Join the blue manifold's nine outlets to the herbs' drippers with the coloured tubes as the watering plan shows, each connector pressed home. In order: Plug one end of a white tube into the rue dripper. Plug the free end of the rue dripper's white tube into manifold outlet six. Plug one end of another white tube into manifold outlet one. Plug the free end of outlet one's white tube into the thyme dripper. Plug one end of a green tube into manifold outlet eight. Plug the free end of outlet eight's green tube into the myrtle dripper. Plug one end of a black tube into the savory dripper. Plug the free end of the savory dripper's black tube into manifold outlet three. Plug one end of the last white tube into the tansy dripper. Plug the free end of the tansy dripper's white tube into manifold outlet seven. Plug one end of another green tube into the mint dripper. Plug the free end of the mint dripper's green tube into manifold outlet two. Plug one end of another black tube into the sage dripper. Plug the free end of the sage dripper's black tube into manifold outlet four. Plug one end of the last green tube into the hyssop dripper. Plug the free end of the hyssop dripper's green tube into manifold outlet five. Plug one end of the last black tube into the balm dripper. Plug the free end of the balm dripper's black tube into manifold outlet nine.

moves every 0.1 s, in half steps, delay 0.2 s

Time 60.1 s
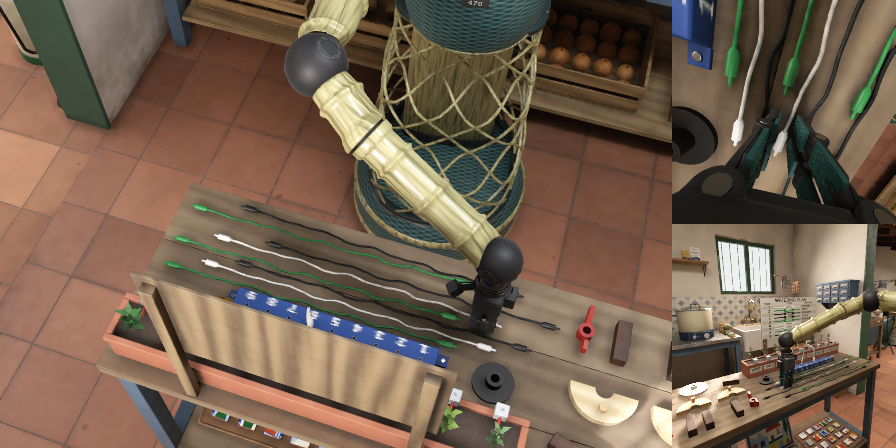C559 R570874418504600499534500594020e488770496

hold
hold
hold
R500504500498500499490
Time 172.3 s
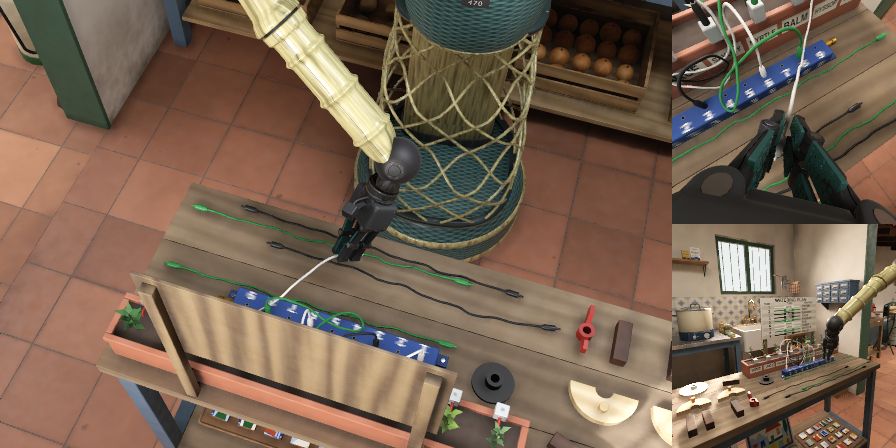C559 R499848445459583463454516588011e451725528

R470494519482476521500
R468496518482476521500
R467496515481478523500
R467498509479478522500
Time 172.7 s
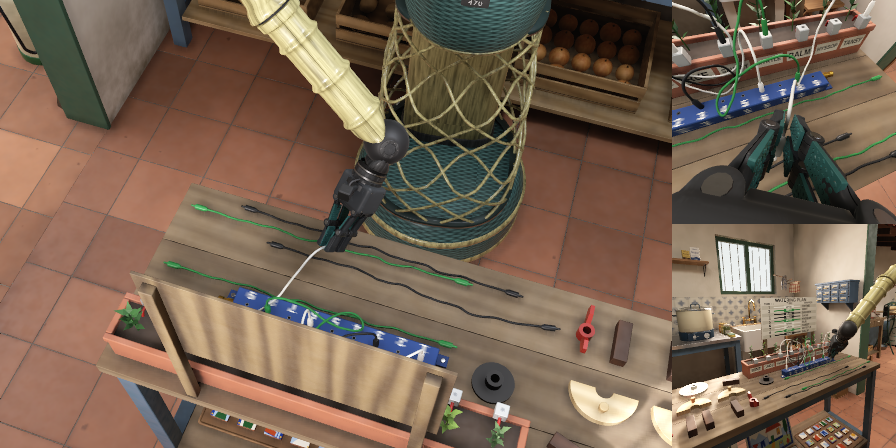C559 R492847450455570445436517575011e448722533

R470500502479480522500
R471504492478480524500
R475506480477482523500
R482506474477482523500
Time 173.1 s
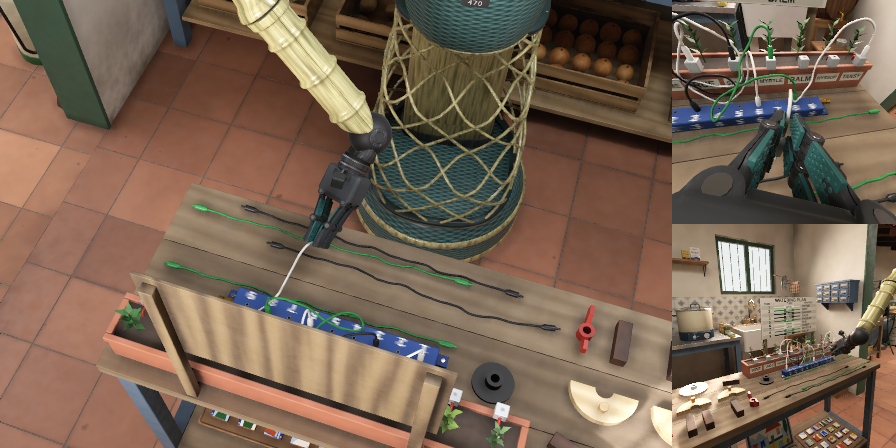C559 R486847451454554430423516562011e445724534

R487508472477482523500
R488508470475484523500
R489508471474484525500e519538465
R489508471476484525500
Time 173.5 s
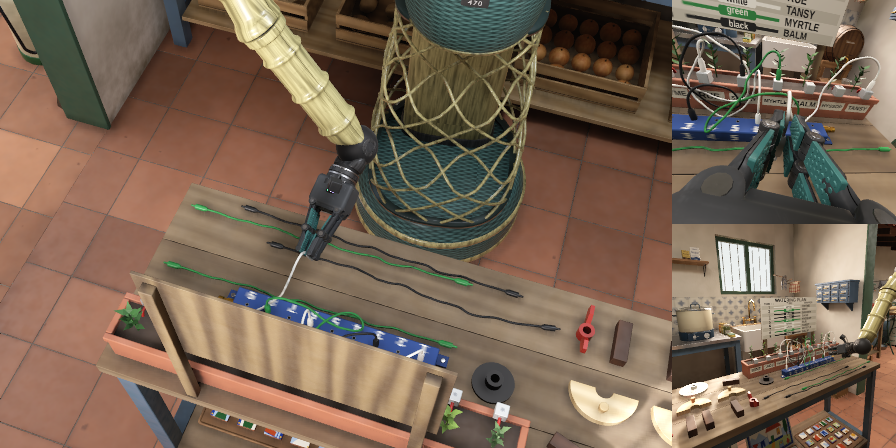C559 R481848444458530414412511547011e446732529

R487510461478486524500
R480516444480488520500
R475520433486492514500e522540468
R476522432e520530473
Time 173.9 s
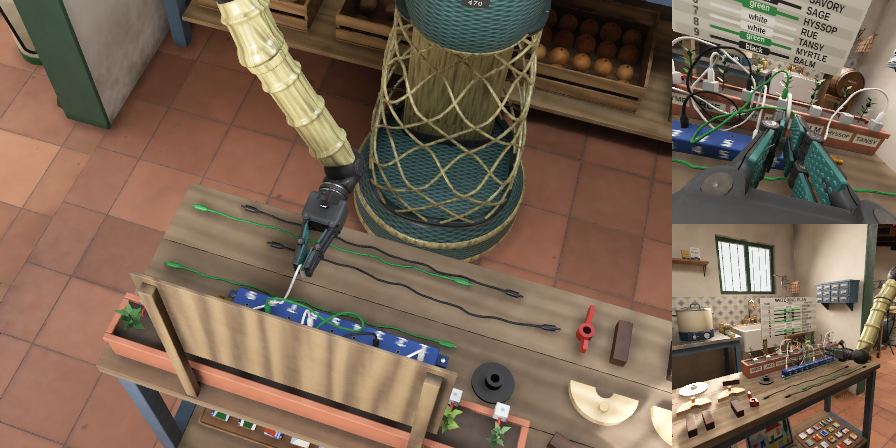C559 R478851435465507407406502535011e450741521

R480520444499500502500e511524483
R487516465e506520489
R492512480e505512493
R496508488
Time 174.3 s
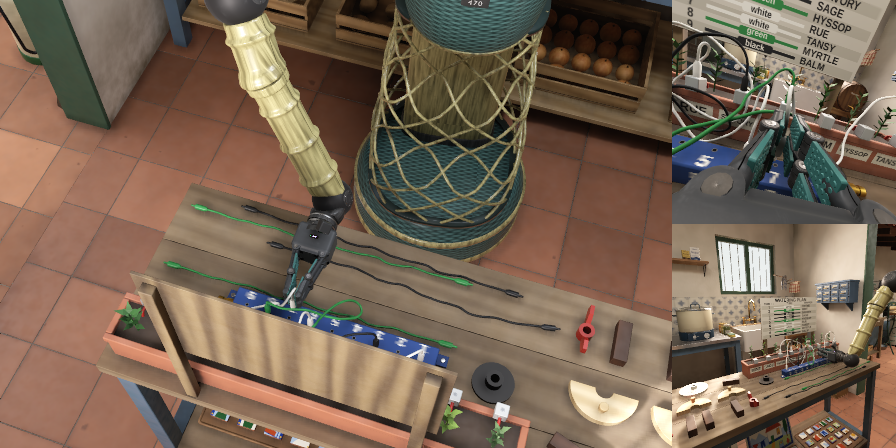C559 R474856423466504406406500534011e453747517

R498504495
hold
hold
hold
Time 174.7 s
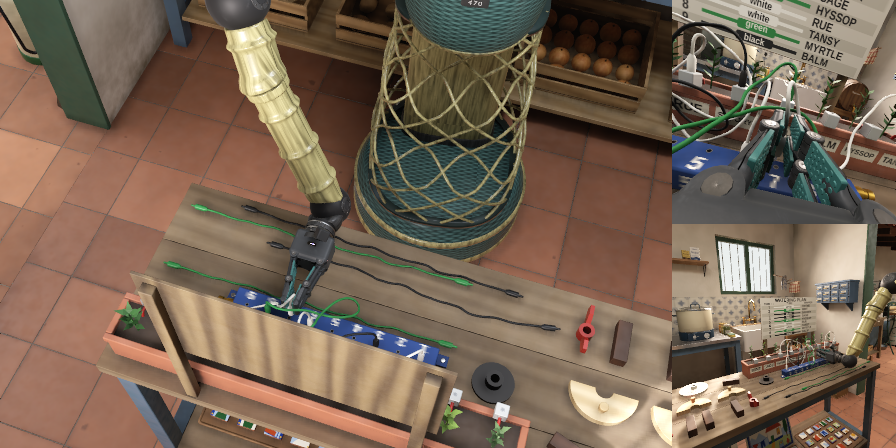C559 R473857421466504406406500534011e454748516

hold
R496502499
R492506499
R494510500
R498512499
R500514500e494518500
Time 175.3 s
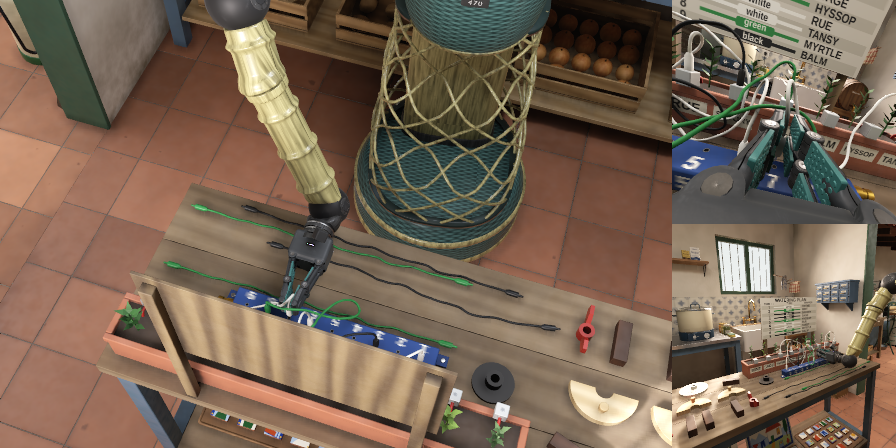C559 R472858421466504406406500534011e453749516

R502514501e483522506
R500510500e488516504
hold
hold
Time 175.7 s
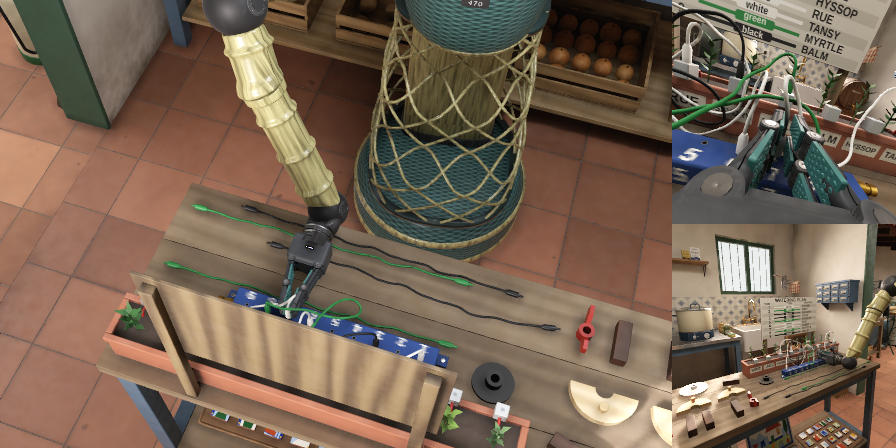C559 R472860421466504406406500534011e451752517

hold
R500510500
R500516500
R500520500
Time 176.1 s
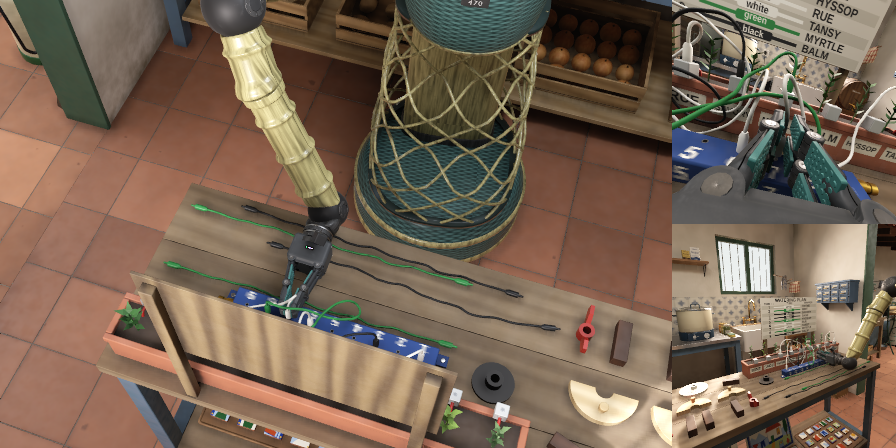C559 R472861421466504406406500534011e451753517

R500522500
hold
R500510500
R500504500
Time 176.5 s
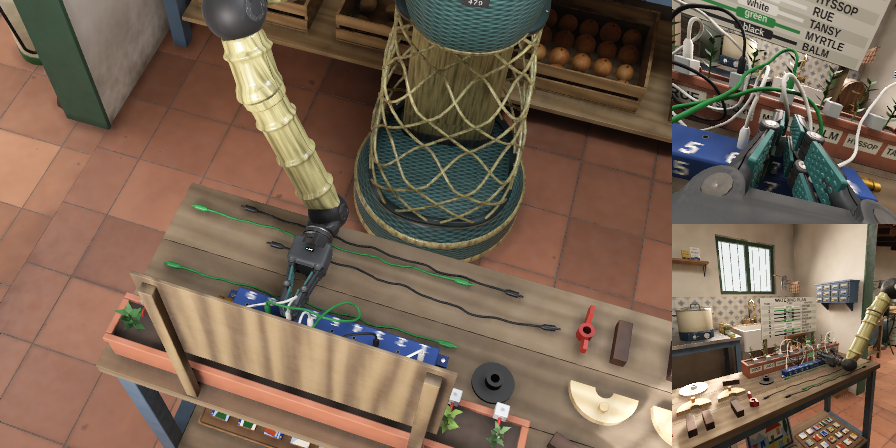C559 R472863421466502406406500534011e451755516

R499500497
R501498498
hold
hold
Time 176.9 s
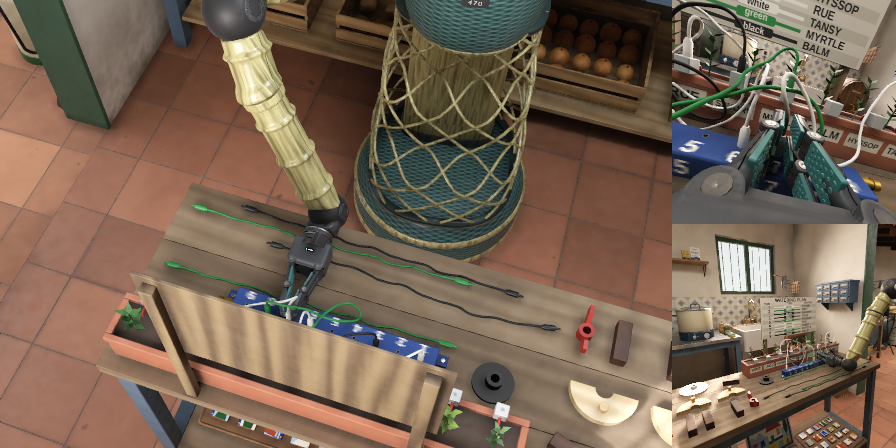C559 R472863421466504406406500534011e451754516

R500498500500500500533
hold
hold
R500500500
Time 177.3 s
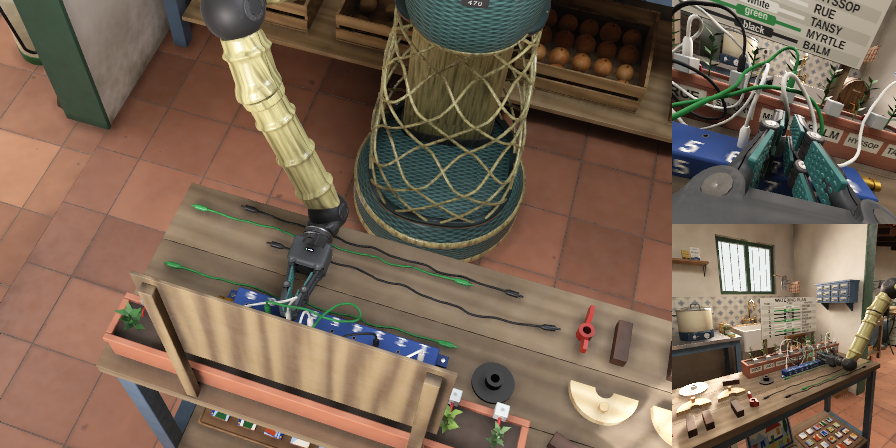C559 R472863421466504406406500534014e451754516

hold
hold
R506498513
R515496535
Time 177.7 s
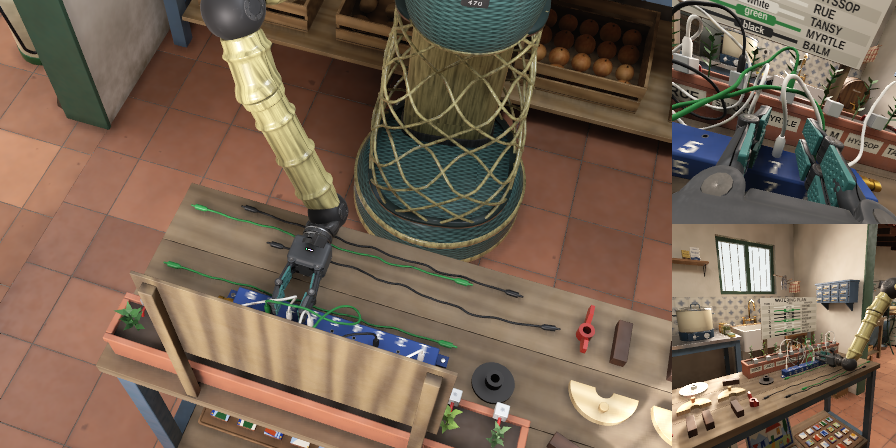C559 R471863421466504406406500534044e451754516

R522492557504502495500e491480512
R524488568510504489500e486466520
R523486564518506485500
R519486547526508482500
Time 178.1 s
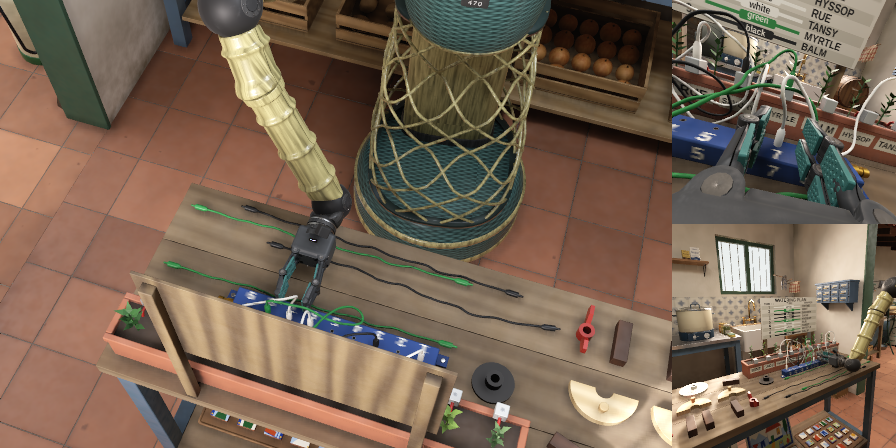C559 R475861430465507407406502535044e449750519

R513486535529510479500
R512482530529512479500
R512476532529514479500e494438534
R512470532531514479500
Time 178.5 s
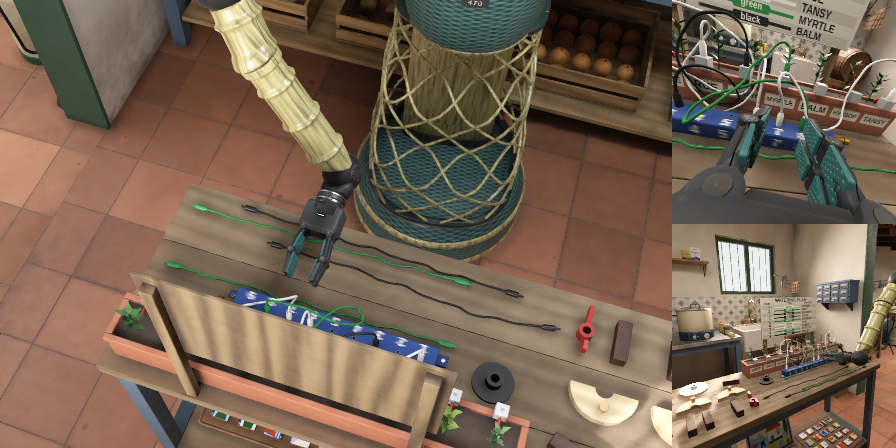C559 R478858440462530413410507542044e444739527

R515464533530516481500
R517462536530518481500
R522462534528520481500
R531460526528520482500
